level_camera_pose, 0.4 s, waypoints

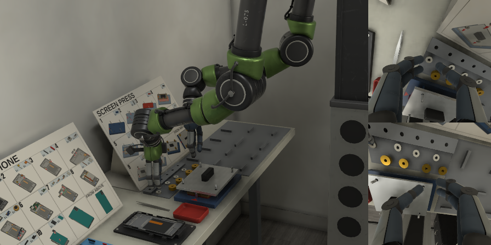R -20 704 1567, 1 100 1, 22 -1 98, 25, tips 0 -21 145, 12 21 146, -12 21 147. L -146 753 1456, 0 100 0, 14 0 99, 23, tips 0 21 146, 12 -20 147, -12 -20 147. Base. Camera 1599, -3 36 93, 100 8 0
R495676642501600501522499598025t500500500i500500500m500500500 L464688614500600500514500599023t500500500i500500500m500500500 B500500500

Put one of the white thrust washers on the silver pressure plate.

R491676652500600500567500574024 L463688614500600500514500599023t500499500
